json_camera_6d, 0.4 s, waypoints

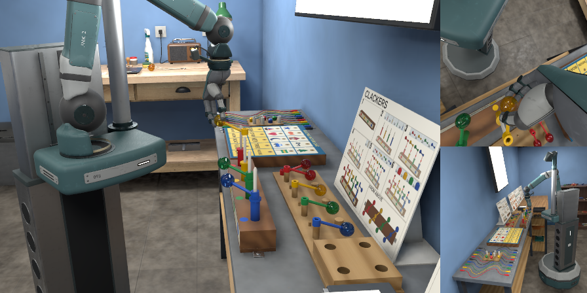R -1 -75 1210, 26 93 -27, -34 35 87, 26, tips 15 25 124, 25 65 126, 6 66 125. Base. Camera 541, -2 -95 -32
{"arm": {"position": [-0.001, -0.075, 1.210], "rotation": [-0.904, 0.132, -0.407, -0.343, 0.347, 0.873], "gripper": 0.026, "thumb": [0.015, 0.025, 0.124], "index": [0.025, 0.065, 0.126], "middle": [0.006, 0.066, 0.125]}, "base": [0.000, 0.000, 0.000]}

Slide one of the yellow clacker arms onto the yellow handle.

{"arm": {"position": [-0.005, -0.069, 1.200], "rotation": [-0.832, 0.160, -0.532, -0.452, 0.361, 0.816], "gripper": 0.011, "thumb": [0.018, 0.051, 0.116], "index": [0.022, 0.051, 0.121], "middle": [0.006, 0.053, 0.120]}, "base": [0.000, 0.000, 0.000]}
